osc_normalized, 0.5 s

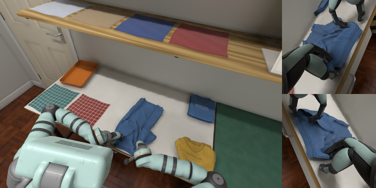R 427 -76 823, 0 0 -100, 91 41 0, 32, tips 13 17 104, 18 62 105, 3 62 105. L 423 63 822, 0 0 -100, -91 41 0, 32, tips 13 -17 104, 18 -62 105, 4 -61 105. Base. Camera 127 -168 1641, 64 22 -74, 38 -92 5

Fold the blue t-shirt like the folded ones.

[0.002, 0.000, 0.115, 0.000, 0.000, 0.000, 0.19, 0.000, 0.000, 0.000, 0.000, 0.000, 0.000, 0.000, 0.000, 0.000, 0.002, 0.003, 0.112, 0.000, 0.000, 0.000, 0.20, 0.000, 0.000, 0.000, 0.000, 0.000, 0.000, 0.000, 0.000, 0.000, 0.000, 0.000, 0.000]
